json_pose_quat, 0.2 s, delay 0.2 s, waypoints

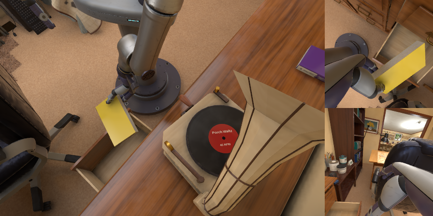R 486 -30 1010, 43 25 -87, 76 -63 19, 106, tips 16 -12 136, 28 115 137, 6 116 138, -18 116 134. L 482 103 687, 61 -63 -48, 41 -26 87, 16, tips 17 -38 136, 24 -70 138, 5 -70 138, -13 -63 133. Camera 723 420 1320, -38 -17 -91, -30 95 -5
{"right": {"position": [0.486, -0.030, 1.010], "rotation": [0.016, -0.865, -0.432, -0.254], "gripper": 0.106, "thumb": [0.016, -0.012, 0.136], "index": [0.028, 0.115, 0.137], "middle": [0.006, 0.116, 0.138], "ring": [-0.018, 0.116, 0.134]}, "left": {"position": [0.482, 0.103, 0.687], "rotation": [0.482, 0.778, 0.368, 0.165], "gripper": 0.016, "thumb": [0.017, -0.038, 0.136], "index": [0.024, -0.070, 0.138], "middle": [0.005, -0.070, 0.138], "ring": [-0.013, -0.063, 0.133]}}

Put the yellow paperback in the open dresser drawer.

{"left": {"position": [0.509, 0.093, 0.663], "rotation": [0.445, 0.782, 0.398, 0.180], "gripper": 0.001, "thumb": [0.014, -0.066, 0.124], "index": [0.022, -0.048, 0.129], "middle": [0.005, -0.057, 0.133], "ring": [-0.013, -0.064, 0.133]}}
